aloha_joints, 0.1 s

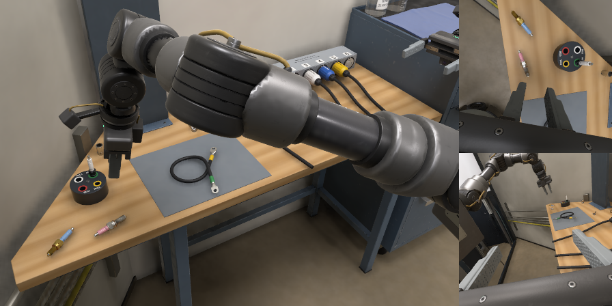R joints 58 34 -36 102 -63 36 -116, 484 -65 232, -24 96 -12, 97 24 -6, 110. L joints -16 117 0 83 -68 17 -4, 415 722 163, 14 19 -97, 98 -14 12, 30. Torso joints 623. Camera -274 736 728, 73 -27 -63, -34 -94 2
[-0.277, 2.049, 0.008, 1.450, -1.180, 0.296, -0.063, 0.27, 1.014, 0.590, -0.622, 1.783, -1.103, 0.631, -2.016, 1.00, 0.623]

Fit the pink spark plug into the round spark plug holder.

[-0.553, 2.115, 0.103, 1.293, -1.155, 0.347, 0.125, 0.27, 1.014, 0.590, -0.622, 1.782, -1.103, 0.632, -2.017, 1.00, 0.623]
